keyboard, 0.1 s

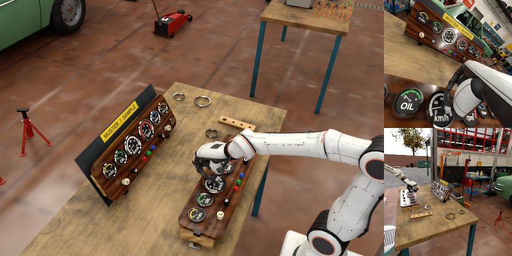R 88 1046 1004, -3 100 3, -73 -5 69, 0, tips 25 53 156, 26 78 156, 9 64 89, -14 61 79, -31 60 72. Base. Camera 1114, 2 62 78, 100 -3 0

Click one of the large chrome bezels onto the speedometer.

> d1 r4 s1 thumb 0 -4 0 index 0 4 0 middle 0 -1 4 ring 0 -1 1 little 0 0 1
